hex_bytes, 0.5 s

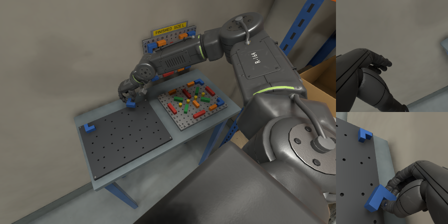R -164 520 452, 0 100 0, -99 0 13, 10, tips 13 28 104, 19 51 105, 6 51 105, -9 35 47, -18 34 43. L -425 271 106, 0 100 0, 62 0 -78, 81, tips 13 10 103, 18 -89 104, 3 -90 105, -11 -90 102, -24 -88 86. Base. Head -38 53. Camera 1480, 0 80 60, 100 0 0

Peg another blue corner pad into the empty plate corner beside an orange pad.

59353E8017F77FDCA0FFF800800800800800800800800800800800800800800800800800800800800800000800800800800800800800800800800800800800800800800800800800800
